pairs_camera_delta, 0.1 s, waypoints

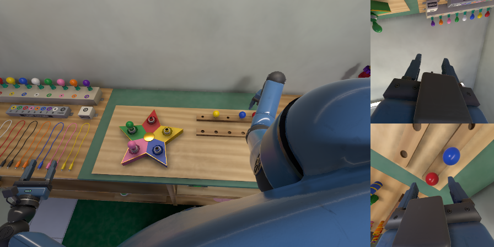R 403 -69 937, 0 56 83, -71 -59 40, 78. L -531 153 635, -12 -76 64, -94 -12 -32, 54. Base. Camera 1617, 0 -56 -83

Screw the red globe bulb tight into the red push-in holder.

R: position x=+0 y=+2 z=+3 rotation rx=+0.0 ry=+0.2 rz=+0.1 | L: position x=-1 y=+0 z=-1 rotation rx=-0.3 ry=+0.7 rz=+0.5 | base forward=+0 left=+0 turn_left=+0.0
